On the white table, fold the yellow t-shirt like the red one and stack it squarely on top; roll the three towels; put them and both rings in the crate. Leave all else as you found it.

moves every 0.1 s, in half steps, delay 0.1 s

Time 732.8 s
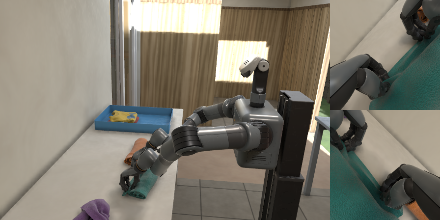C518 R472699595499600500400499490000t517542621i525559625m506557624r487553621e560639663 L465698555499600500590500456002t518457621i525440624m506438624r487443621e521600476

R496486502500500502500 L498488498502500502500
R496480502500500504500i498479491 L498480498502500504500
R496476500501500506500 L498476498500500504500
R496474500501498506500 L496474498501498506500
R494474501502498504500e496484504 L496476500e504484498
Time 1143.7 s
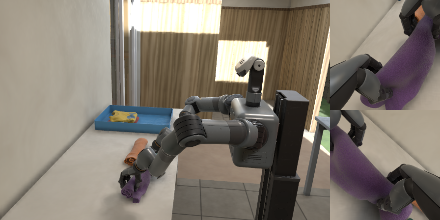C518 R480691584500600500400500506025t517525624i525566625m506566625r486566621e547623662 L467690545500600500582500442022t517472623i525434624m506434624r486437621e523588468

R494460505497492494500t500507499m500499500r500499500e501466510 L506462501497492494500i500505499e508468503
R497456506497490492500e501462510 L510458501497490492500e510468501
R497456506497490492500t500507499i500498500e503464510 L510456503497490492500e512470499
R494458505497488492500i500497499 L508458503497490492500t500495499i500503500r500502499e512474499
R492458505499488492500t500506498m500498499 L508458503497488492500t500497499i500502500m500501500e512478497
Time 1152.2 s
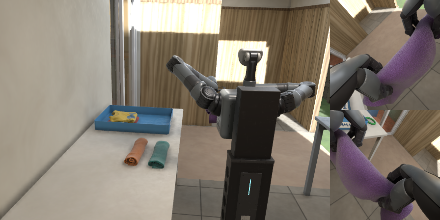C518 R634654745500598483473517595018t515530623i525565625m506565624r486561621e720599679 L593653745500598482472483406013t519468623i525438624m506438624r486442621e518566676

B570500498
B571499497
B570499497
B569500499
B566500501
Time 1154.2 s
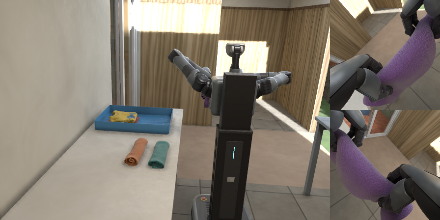C518 R637654837499598483474517595018t515530623i525565625m506565624r486561621e723599774 L596653837500598482471483406013t519468623i525438624m506438624r486442621e521566773

R496500502 B500500531
L496500502 B500500538
B500500544
B500500550
L498500498 B500500555
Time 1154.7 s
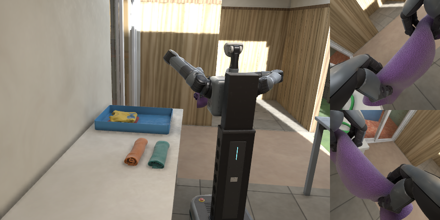C518 R618654839502598483461517591018t516531623i525565625m506565624r486561621e714599786 L578653833502598482484483403013t519468623i525438624m506438624r486442621e513566761

B500500561
R498500500 B500500566
R498500500500498500500 B500500571
B500500575
B500500578
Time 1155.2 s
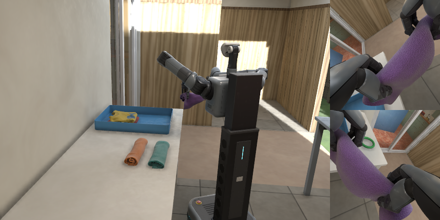C518 R586654835506598483440517578017t518531623i525565625m506565624r486560621e692599807 L547653821506598483508483402013t517468623i525438624m506438624r486442621e502566736

R501498498 B500500581
B500500583
B500500585
L499498497 B500500586
B500500586
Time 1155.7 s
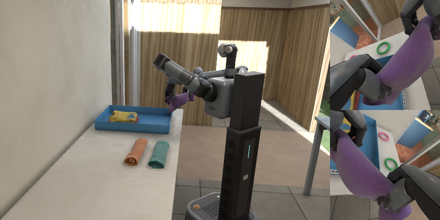C518 R547654820511598486419517557017t519531623i525565625m506564624r486560621e657599825 L515653795511598486537483409013t516467623i525438624m506437624r486442621e497566701

B500500586
L501500499500498500500 B500500585
B500500583
B500500581
B500500577
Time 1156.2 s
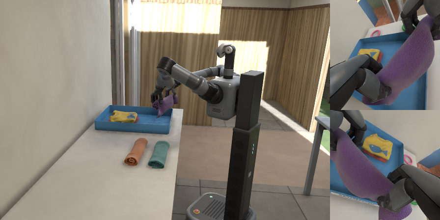C518 R514654793515598490406517529017t519531623i525565625m506564624r486560621e617599832 L492653759515598490564483425013t516467623i525438624m506437624r486442621e504566664

B500500574
B500500570
L501498502 B500500565
B500500559
B500500554
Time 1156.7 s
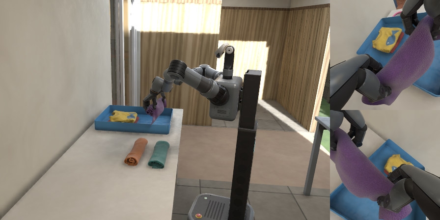C518 R494654764517598494401517504017t519531623i525565625m506564624r486560621e583599828 L481653725517598495581483444013t515467623i525438624m506437624r486442621e518566635

B500500549
B500500542
B500500535
R500500502 L500500502 B500500528
B500500521
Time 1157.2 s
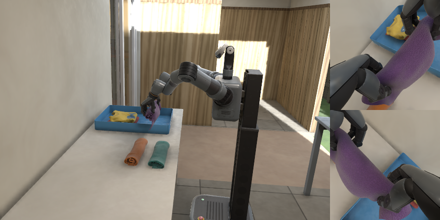C518 R486654743517598497402517488017t519531623i525565625m506564624r486560621e562599820 L480653703518598497589483458013t515467623i525438624m506437624r486442621e531566620

R503500504 B500500514
L501498504
hold
hold
R500500502500500500500 L500500500
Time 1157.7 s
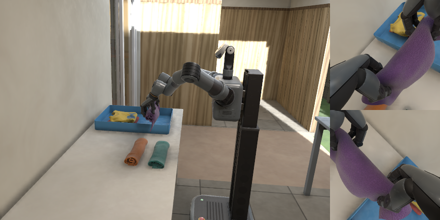C518 R485654739517598498403517484017t519531623i525565625m506564624r486560621e556599818 L480653699518598498591483461013t515467623i525438624m506437624r486442621e535566616

hold
hold
hold
R498500529500498498500 L500500528500498498500
R495502555499498496500 L497502555499498496500
R493504570499498496500 L497504569499498496500
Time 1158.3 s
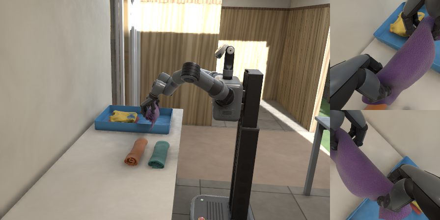C518 R485654741518598498403517484017t519531623i525565625m506564624r486560621e558599819 L479653701518598498591483462013t515467623i525438624m506437624r486442621e534566618

R493504570499496496500 L495504569499498496500i500504499
R493502568499496496500 L497502565499498496500e476498562
R492502564499498494500 L496502563499496496500e478498561
R493502566499498494500 L497502565m500503499e480504559
R493504566499498496500 L497506565499498496500e481508557
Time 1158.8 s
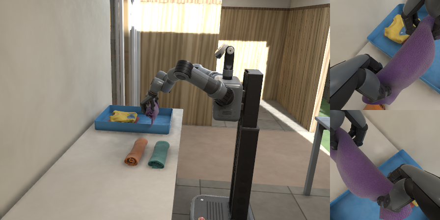C518 R483656760522597498404521482017t519531623i525565625m506564624r486560621e566598824 L479654719523597498591478464013t515467623i525438624m506437624r486442621e526566634

R495510565499498496500 L495512565499498494500
R495516565501498494500 L492516564499498494500
R493520566501500492500 L494520563501500494500
R492520564499500492500 L494520563501500494500
R494520563499500492500 L492520564499500494500e488530562
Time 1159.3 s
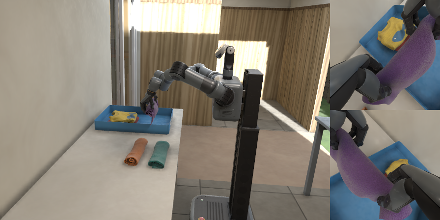C518 R481659777527596498405526481017t519531623i525565625m506564624r486560621e571598826 L477658736528596497590473465013t515468623i525439624m506438624r486442621e521572650

R494520563501500494500 L492520564499500494500e492530564
R495520565501500494500 L494518563499500494500e494534563
R496522561499500492500 L496520559501500494500e496538559
R499528538499500492500 L499528540501500494500
R504536518499500492500e492508497 L504538518499498492500
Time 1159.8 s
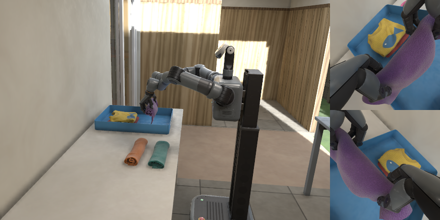C518 R480664795534594497407532481017t519531623i525564624m506564624r486560621e572599827 L476663753534594497588467464013t516468623i525439624m506438624r486442621e518581667

R509540505501500490500e487510496 L507542505499498492500
R509540505501500490500e487512496 L510542503501500490500
R509544505499498490500e489512495 L511542505501500490500
R509542507499500492500 L511542507499500492500
R517536504499500492500 L515536504499500492500
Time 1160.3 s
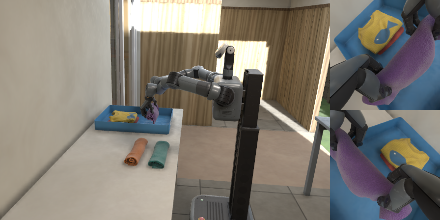C518 R482675798542591496411540480017t518531623i525564624m506564624r486560621e569602826 L478674757542591497585460465013t516468623i525439624m506438624r486442621e517590672

R524528499499500492500 L522528499499500492500
R528524496501500492500 L528526496499500492500
R528526496501500492500 L530526496499500492500
R526526497499500490500 L528526496499500492500t501493498
R526526499499500490500 L526526497499500492500
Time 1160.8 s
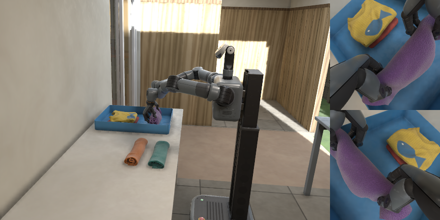C518 R488683798548588496414547480017t518531623i525564624m506564624r486560621e570605826 L484683757548588496581453465013t516468623i525439624m506438624r486442621e517595673

R526526499499500492500 L526526497499500490500
R526526499499500492500 L526524497499500490500
R524518497499500492500 L526518497499500492500t501492498e500506500
R522512497499500492500 L524512497499500494500
R522510497499500494500 L522510499501500494500
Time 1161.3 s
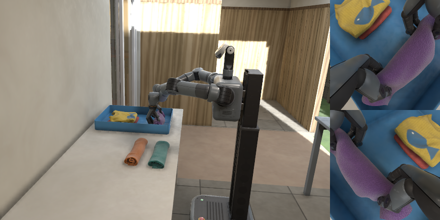C518 R495690797555584495418553480016t518531623i525564624m506564624r486560621e571606827 L491689756555583495577447466013t516468623i525439624m506438624r486442621e516598673

R522510499499500494500 L522510499501500492500
R522510499499500492500 L520510497499500492500
R522510497499500492500 L520510497499500494500
R522510497499500494500 L522510497499500494500
R522510497499500494500 L522510497499500494500
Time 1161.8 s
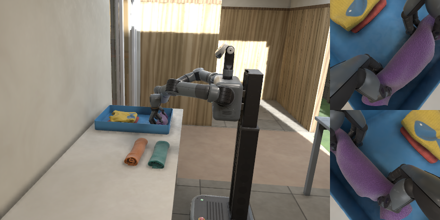C518 R501693797560580494421558479016t518531623i525564624m506564624r486560621e572607827 L497692756560580495574442466013t516468623i525439624m506438624r486442621e516600672

R522510497501498492500 L522510497499500492500
R520508499501498492500 L520508497499500494500
R512506498499500496500 L512504498499500496500e501498504
hold
L502500500m500502500
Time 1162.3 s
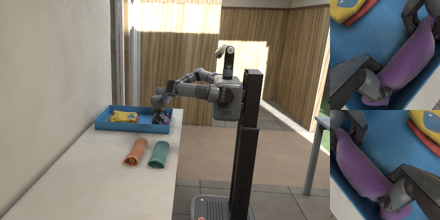C518 R506695796564577495424562479016t518531623i525564624m506564624r486560621e573607828 L502694755564577494571438466013t516468623i525439624m506439624r486442621e516601671

hold
Rm500498500
R498498500501500506500t500505499i500497499m500499500r500501500 L498500500501500506500t501495499i500501500m500501500r500499500
R496496501502500512500t499499500i500501500m500502501r500505500 L496498501502500512500t501499499i500498500m500498500r500495500
R494496501502500514500t499492500i501506500m500507500r499509500 L496498501502500514500t501508500i501491501m500491501r499489500
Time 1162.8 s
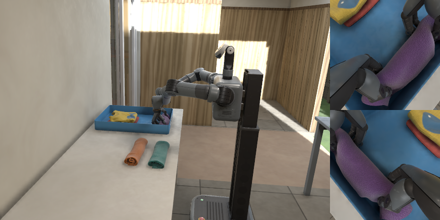C518 R506695796562579495422560479017t518531623i525565624m506564624r486561621e574607828 L502694755562579495573441466014t516469624i525439624m506439624r486442621e516600672

R494496501502500514500t499496500i500502500m500503500r499506500 L494498499502500514500t501502500i500497500m500497500r499494500
R494498501502500512500t499492500i501507500m500507500r499508500 L494496499502500512500t500507500i501493500m500492500r499492500
R496498501499500508500t500495500i500503500m500502500r500504500 L494496499499500508500t500503500i500497500m500495500r500496500
R496496499499500506500t500490500i501509500m500507500r499508500 L494496501501500506500t500509500i501493500m500489500r499492500
R496496501501500506500t500498500i500502500m500501500r500502500 L496496501501500504500t500502500i500499500m500496500r500497500
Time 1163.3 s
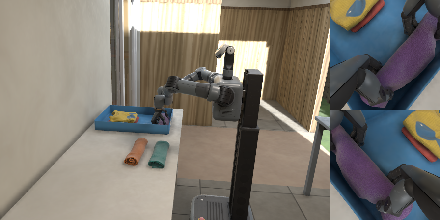C518 R504694796553585495417551480035t517521624i526572625m506572625r485572621e578605829 L500693755553585495579449465031t517477623i526430625m506429624r485431621e516595672

R496496501501500506500t500495500i500505500m500506500r499506500 L496496501501500504500t500506500i501495500m500494500r499493500
R494496501501500504500t500499500i500501500m500502500r500503500 L494496501501500506500t500502500i500498500m500497500r500497500
R494494501t500493500i501507500m500508500r499508500 L494496501t500507500i501492500m500493500r499492500
R494494501t500499500i500501500m500502500r500502500 L494496501500500500500t500502500i500498500m500499500r500498500
R496496499t500494500i501506500m500506500r499506500 L494494501t500507500i501494500m500495500r499494500
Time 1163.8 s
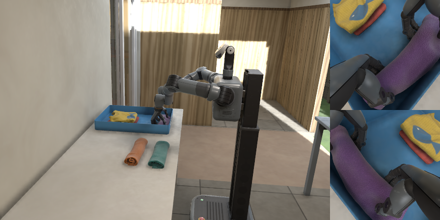C518 R502693797550586496415548480050t517514624i527580625m506580625r484580621e579605830 L499692755550587496580452465046t517484624i526422625m506421624r485422621e517594672

R496496499500500498500t500498500i500501500m500502500r500502500 L496494499500500498500t500502500i500498500m500499500r500498500
R494494501t500493500i501507500m500507500r499507500 L496494499t500507500i501493500m500493500r499493500
R494494501t500498500i500502500m500502500r500501499 L496496501500500498500t500502500i500498500m500498500r500498500
R496494501500500498500t500494500i501506500m500506500r499506499 L496496501t500507500i501494500m500494500r499494500
R496494501t500493500i501506500m500506500r499506500 L496496501500500498500t500508500i501492500m500492500r499492500
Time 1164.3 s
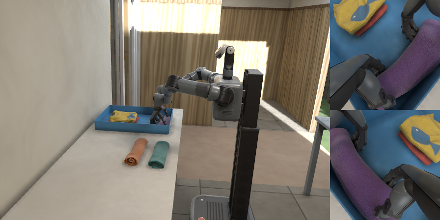C518 R501692797551586495415549480060t516509624i527585625m506586625r484586621e577605829 L497691755551586495580451465057t517490624i527416625m506416624r484416621e516594672

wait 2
Lt500502500
hold
Rt500502500i500498500m500498500r500498500 Lt500498500i500502500m500502500r500502500
R502500500499500494500t501503500m500499500r501494500 L502500500499500494500t500496500r501506500
R506500499498500488500t500501500m500498500r500499500 L506500499498500488500t500498500m500502500r500501500
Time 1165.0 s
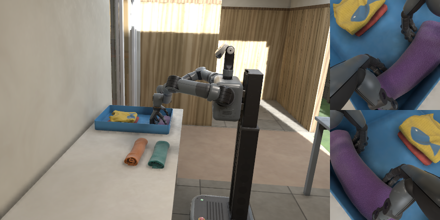C518 R501691797552586495416550480072t516502624i528591625m506591625r483591621e577605829 L497691756552585495579450465073t516498624i528409625m506409624r483409621e516594672

R506500499498500486500t500501500m500499500r500496500 L508500499498500486500t500499500i500501500r500504500
R506500499500500488500t500505500i500497500m500498500r500496500 L506498499500500488500t500495500i500504500m500502500r500504500
R508500497500500488500t500504500i500496500m500496500r500498500 L506500499500500488500t500496500m500504500r500503500
R508498499499500490500i500498500m500499500r500497500e489498495 L506498499499500490500i500502500m500502500r500503500
R506498499499500490500i500499500m500498500r500499500e491496495 L508498499499500490500i500502500m500502500r500501500
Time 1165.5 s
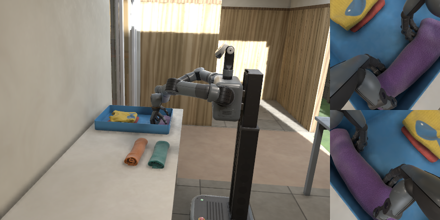C518 R502691796561579495422559480064t517507624i527587625m506588625r484585621e573606828 L499690755561579495573441466063t517492624i527413625m506412624r484415621e516599671

R504498499499500492500r500502500e491498495 L506498499499500492500t500498500i500503500m500503500e501502506
R500496500500500500500m500499500 L500496500500500500500t500499500i500502500m500502500
R494492501501500508500t500497500i500503500m500503500r500505500 L492492501501500508500t500502500i500498500m500499500r500497500
R492492501502500512500m500503500 L492492501502500512500t500505500i500495500m500496500r500495500
R490490499502500512500 L490488501502500512500
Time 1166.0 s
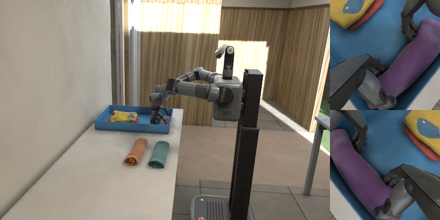C518 R503690797563578494423561479063t517507624i527587625m506587625r484587621e573605827 L499690755563577494572439466060t517491624i527415625m506415624r484415621e516598672

R490478499502500512500 L488478500502498512500
R490466501501500510500 L488466500502500512500m500499500
R490458501501500510500 L490458499499500510500
R490456501500500512500 L490458501499500510500
R490458501500500512500 L490458501501500510500
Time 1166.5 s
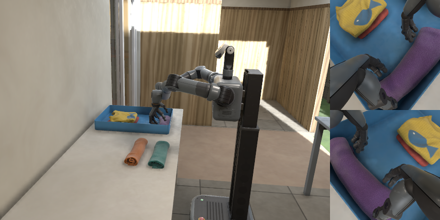C518 R500684797554584495417553480068t517505624i527589625m506589625r484589621e576602829 L496683756554584495578448466068t517496624i527411625m506411624r484411621e516591670

R490462501501500510500 L490462501501500510500
R492476499 L492476501
R498492498 L498492500500500502500
hold
hold
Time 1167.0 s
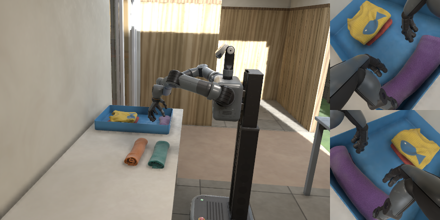C518 R497676797548588496414546480068t517505624i527589625m506589625r484589621e579599829 L494675756548587496581453465068t517496624i527411625m506411624r484411621e517586669

R496488472501500506500t500497500i500502500m500502500r500502500 L496488470501500506500t500502500i500498500m500497500r500497500e503470477
R492476443502500514500i500503500m500503500r500503500 L492476441502500514500t500503500i500497500
R490468427502500518500t500496500i500504500m500504500r500504500 L490468427502502518500t500504500i500496500m500496500r500496500
R492470426502500516500 L490470427502502516500
R491472429500500516500t500496500i500503500m500504500r500504500 L489472431500500516500t500504500i500496500m500496500r500496500
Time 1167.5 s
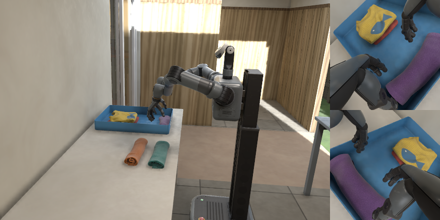C518 R496673788541591497410540481073t517502624i528592625m506592625r483592621e579598829 L492672746541591497585461464074t517498624i528408625m506408624r483408621e518578660

R489474431500502516500i500503500 L489474433500500516500e521458443
R489474433500502516500t500496500i500504500m500504500r500504500e485496494 L489472433500500514500t500504500i500496500m500496500r500496499e523462443
R493474428502500516500 L491472429500500514500e524468436
R496482422502500514500t500497500i500503500m500503500r500503500 L496484422502502512500t500503500i500497500m500497500r500497500e523478432
R501494417501500510500t500497500i500503500m500503500r500503500 L501496417501502510500t500503500i500498500m500497500r500497500e525486428
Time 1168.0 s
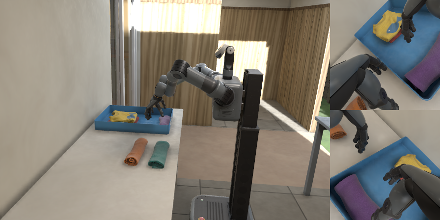C518 R492665769527596498405526482084t516496624i528597625m506597625r483597621e576597828 L488664728527596498590474464085t516504624i528403625m506403624r483403621e524567643

R503500417501502508500m500503500 L501500415501502510500i500498500m500497500r500497500e526494426
R503502417499502510500t501497500i500502500m500503500r500503500 L501500415499500508500t501502500i500498500m500497500r500497500
R503500417499500510500i500502500 L503500417499500508500t501502500i500498500
R505500415501500508500t500497500i500502500m500503500r500503499 L505500417501502508500t500502499i500498500m500497500r500498500e535520415
R505500415501502510500i500502500 L505502417501502508500t500502499i500498500r500498500e540536406
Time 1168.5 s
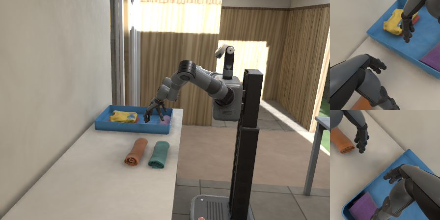C518 R493665746518598498403517482093t517492623i529602625m506601625r483601622e565602824 L488663705518598498591483463093t517508623i529399625m506399624r482398621e531566623

R505500415501502510500t500498500m500502500r500502500 L505502415501500508500m500498500e548542409
R505500417501500508500t500499500i500502500m500502500r500502500 L503502415499500508500t500503499i500498499m500498500r500497500e555544414
R504500423501500508500 L504500423499502508500t500502500r500498500
R502500451 L504500451
L502500484500500502500
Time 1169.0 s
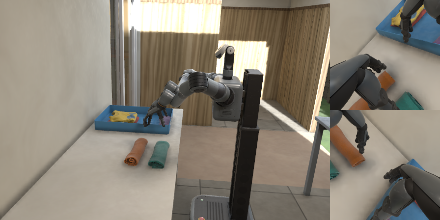C518 R494664724510600499402509484096t517489623i529603624m506605625r482605621e550608813 L489664683509600499592491462096t517511622i529399625m506396624r482395621e545576599

hold
R501502504498500500500
hold
hold
hold
